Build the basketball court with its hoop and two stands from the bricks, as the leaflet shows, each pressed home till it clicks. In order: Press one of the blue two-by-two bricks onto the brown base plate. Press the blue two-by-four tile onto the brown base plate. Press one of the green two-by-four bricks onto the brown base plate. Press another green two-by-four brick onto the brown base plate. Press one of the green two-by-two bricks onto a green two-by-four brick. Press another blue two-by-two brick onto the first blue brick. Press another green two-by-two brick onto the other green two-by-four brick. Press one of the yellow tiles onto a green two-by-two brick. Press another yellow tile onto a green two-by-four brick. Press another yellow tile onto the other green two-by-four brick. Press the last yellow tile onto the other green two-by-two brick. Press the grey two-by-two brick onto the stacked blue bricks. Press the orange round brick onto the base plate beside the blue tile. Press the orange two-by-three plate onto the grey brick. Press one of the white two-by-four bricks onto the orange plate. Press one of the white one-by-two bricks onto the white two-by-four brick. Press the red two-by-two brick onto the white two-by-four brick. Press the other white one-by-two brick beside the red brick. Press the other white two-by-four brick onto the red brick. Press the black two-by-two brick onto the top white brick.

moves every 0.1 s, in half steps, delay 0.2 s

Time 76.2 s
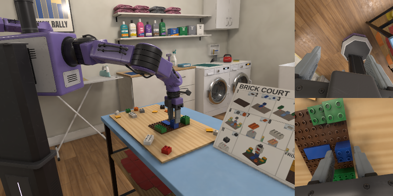C515 R528593481500600500552500415042e497508409 L332515582500600500597500475094e275457521

R432414573498506500500
R411456597498508500500
R399494613498510500500
R393518616500510502500
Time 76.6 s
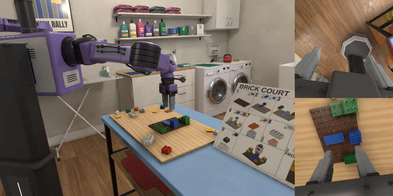C515 R518578491501600500550500413046e499507411 L332515582500600500597500475094e275457521

R391528616500510502500
R391530616502510502500
R391532616502512500500
R391532618502512500500
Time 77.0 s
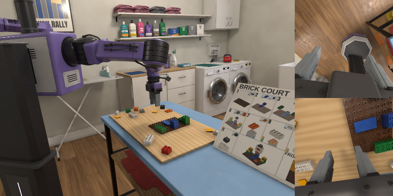C515 R500582511500600499544499410046e508504431 L332515582500600500597500475094e275457521

R389532618500510500500
R389532618500510502500e488482671
R389534618502510502500e472500665
R391536616502510502500
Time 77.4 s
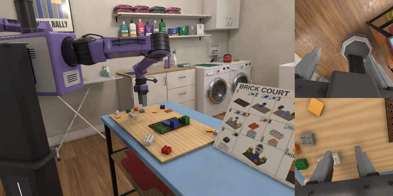C515 R482587531501600499539499408046e510498460 L332515582500600500597500475094e275457521

R393536614502508502500
R407538598502506502500
R428540575
R457534545
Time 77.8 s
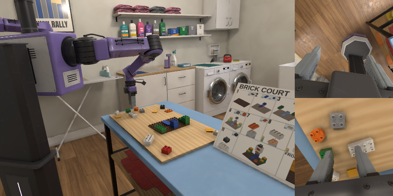C515 R465593550500600499534499406046e501500485 L332515582500600500597500475094e275457521

R479522523
hold
hold
hold
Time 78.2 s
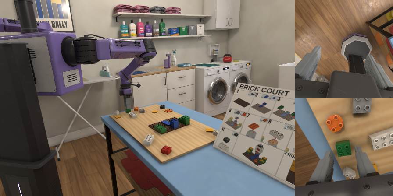C515 R459597556500600500533500406046e497503492 L332515582500600500597500475094e275457521

hold
R502512500
R504526500
R504536500
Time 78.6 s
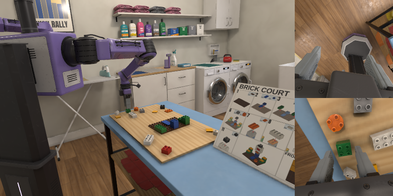C515 R459598556500600500533500406046e497503492 L332516582500600500597500475094e275457521

R502536500
R500528500
R500516500
hold
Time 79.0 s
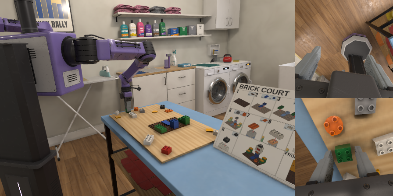C515 R459604556500600500533500406046e496506493 L332515582500600500597500475094e275457521

R500500498500500500460
R500500500500500500460
R500498500500500500465
hold
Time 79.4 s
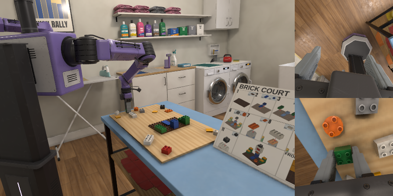C515 R459604556500600500533500406031e496506493 L332515582500600500597500475094e275457521

R500496500
R503476496
R508452487
R527430456500498500500
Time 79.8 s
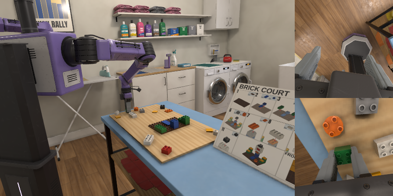C515 R459603556500600500533500406031e496506493 L332516582500600500597500475094e275457521

R547426422500496500500
R567446389500494500500
R577472368498492500500
R582492359498490500500
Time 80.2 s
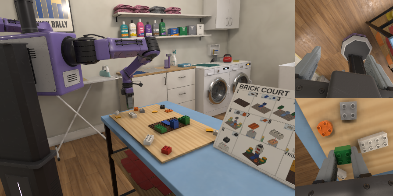C515 R466592545500600501535501406031e504499480 L332516583500600500597500475094e275457521

R583502357498488500500
R583504357498488500500
R583504357498488500500
R583504357498488498500
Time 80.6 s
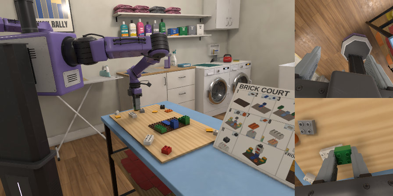C515 R480591522500600501541501409031e510500451 L332516582500600500597500475094e275457521

R585504357498488498500e450532321
R585506355498488498500e434520335
R585506355498488498500e423502350
R585508357498490498500
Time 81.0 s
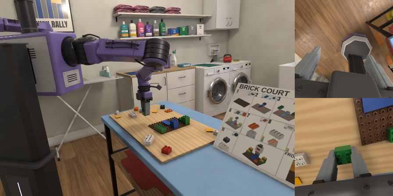C515 R494591498500600501547501412031e503506420 L332515582500600500597500475094e275457521

R582510365498490498500
R567518391
R547524422
R525520457500498500500
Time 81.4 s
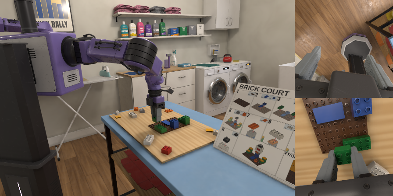C515 R508593475500600500552500415031e490504400 L332515582500600500597500475094e275457521

hold
hold
hold
hold
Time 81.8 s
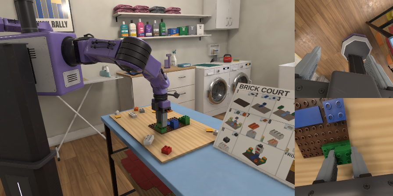C515 R511596470500600500553500415031e488504398 L332515582500600500597500475094e275457521

R502506502
R504512503
R502512502
R498508498
R498504496
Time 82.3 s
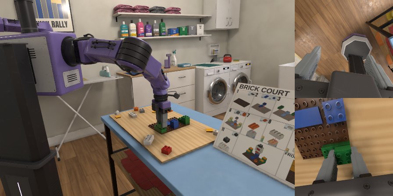C515 R511597470500600500553500415031e489505399 L332515582500600500597500475094e275457521

R502502496
R502500500
R502502504
R500506504
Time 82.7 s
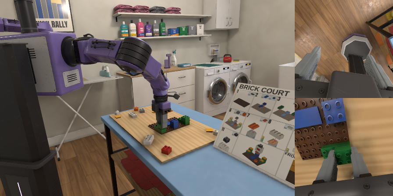C515 R511597470500600500553500415031e488505398 L332516582500600500597500475094e275457521

R500510500
R500516500
R500520500
R500522500
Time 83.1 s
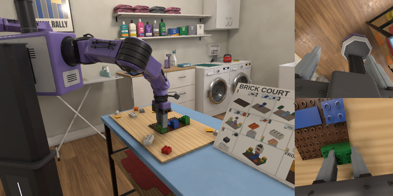C515 R511598470500600500553500415031e489505399 L332515582500600500597500475094e275457521

R500522500
R500514500
R500504498
R500502498
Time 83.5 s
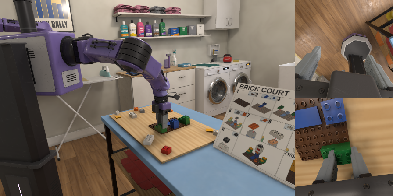C515 R511598470500600500553500415031e489505399 L331516582500600500597500475094e275457521

hold
hold
hold
hold
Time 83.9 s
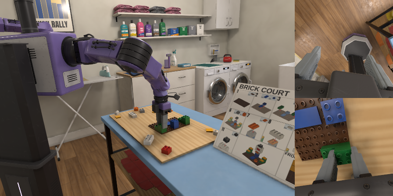C515 R511598470500600500553500415031e489505399 L332516582500600500597500475094e275457521

hold
R500502500500500500511
hold
hold
hold
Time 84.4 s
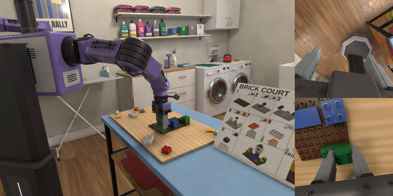C515 R511598470500600500553500415042e489505399 L332515582500600500597500475094e275457521

R500486504
R505464509
R525438525500506500500
R552420548498512500500
R579418571498520500504
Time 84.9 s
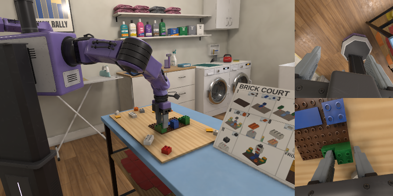C515 R512595471500600500553500415042e488504398 L332515582500600500597500475094e275457521

R598426591500526500500
R607436602500532500500
R611440605500536500500
R609460606500536500500
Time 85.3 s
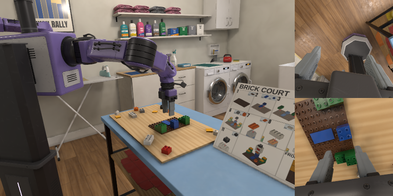C515 R525582483500600500542500409046e498504410 L332515582500600500597500475094e275457521

R605496602502536500500
R589548584500532498500
R565596559500528498500
R540616533500522496500
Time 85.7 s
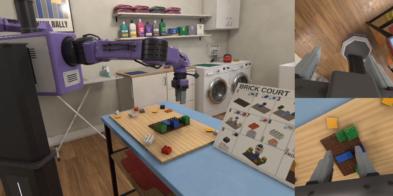C515 R544577500499600500522500403046e508502431 L332515582500600500597500475094e275457521

R520606514
R508574503
R502540496
hold
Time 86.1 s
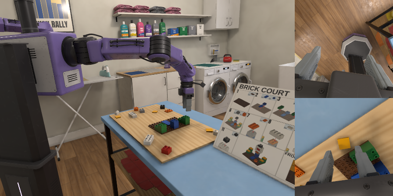C515 R551594507499600499511499401046e510502444 L332516583500600500597500475094e275457521

hold
R500502498
hold
R500502500
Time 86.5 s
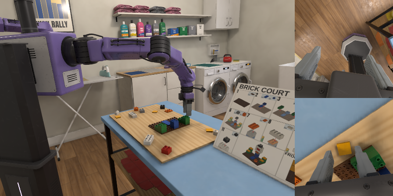C515 R551597507500600500511500401046e510502445 L332515582500600500597500475094e275457521

R500512500
R500524500
R500532498
R500536500
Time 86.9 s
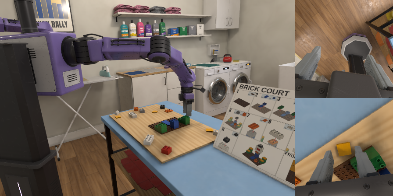C515 R551599506500600500511500401046e510503446 L332515582500600500597500475094e275457521

R502532500
R500528500
R500518498
R500512500
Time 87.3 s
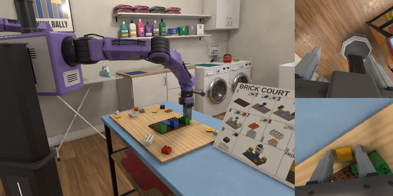C515 R551605507500600500510500401046e510504449 L332515582500600500597500475094e275457521

hold
R500500500
hold
R500498500500498500460
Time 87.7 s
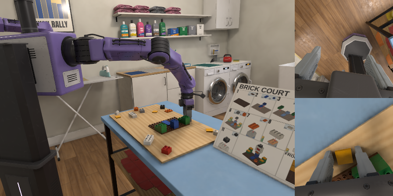C515 R551606507500600500511500401046e510504450 L332515582500600500597500475094e275457521

R500500500500498500460
R500500500500500500468
hold
R500496500
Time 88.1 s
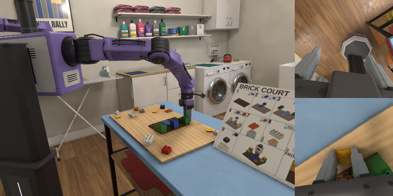C515 R551606507500600500511500401031e510504450 L332515582500600500597500475094e275457521

R500480500
R500456500500498500500
R498420500500492500500
R500392498500482500500
R498370496500470502500
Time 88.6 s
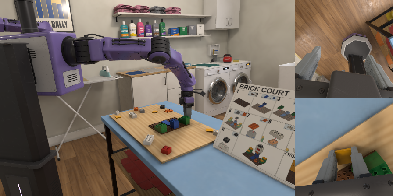C515 R551600507500600500512500401031e510503446 L332516582500600500597500475094e275457521

R496370486500460502500
R484408454500454502500e486504419
R477460422498452500500
R476528416498458500500
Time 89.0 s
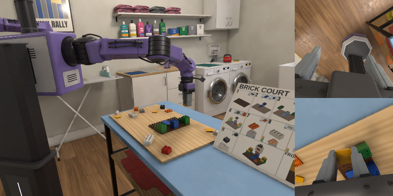C515 R550579504500600501532501405031e508502434 L332516582500600500597500475094e275457521

R480572434498466500500
R487586461
R494572483500490500500
R499544494
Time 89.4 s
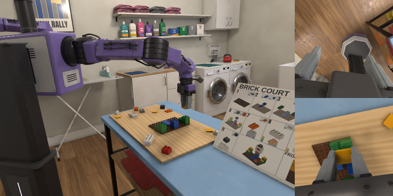C515 R546587492500600500551500414031e506504425 L332515582500600500597500475094e275457521

hold
hold
hold
hold
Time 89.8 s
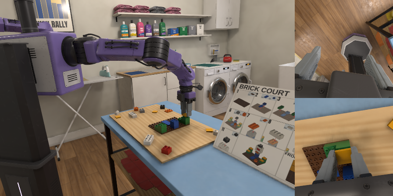C515 R546593492500600500553500415031e506504426 L332515582500600500597500475094e275457521

hold
hold
hold
hold
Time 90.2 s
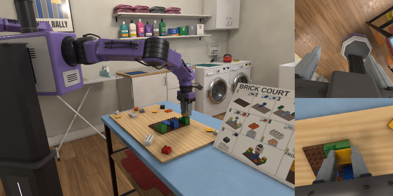C515 R546593492500600500553500415031e506504426 L332515582500600500597500475094e275457521

R498500502
hold
hold
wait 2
R502506500
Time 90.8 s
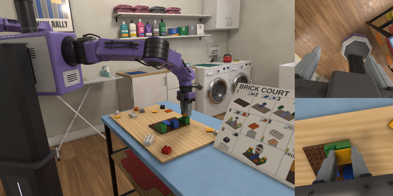C515 R546593492500600500553500415031e506504426 L332515582500600500597500475094e275457521

R502510502
R500510500
R498506498
R500502496
R502502496
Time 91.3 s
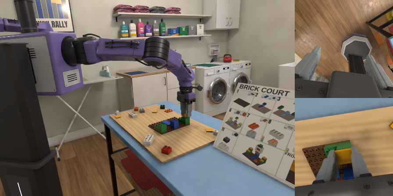C515 R546594492500600500553500415031e506504427 L332515582500600500597500475094e275457521

R502502498
R502502502
R500506502
R500510500
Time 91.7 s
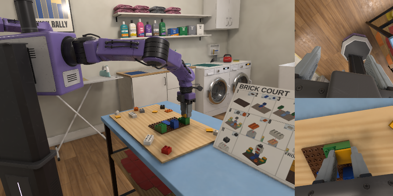C515 R546594492500600500553500415031e506504427 L332515582500600500597500475094e275457521

R500516498
R500520498
R500522498
R500522498
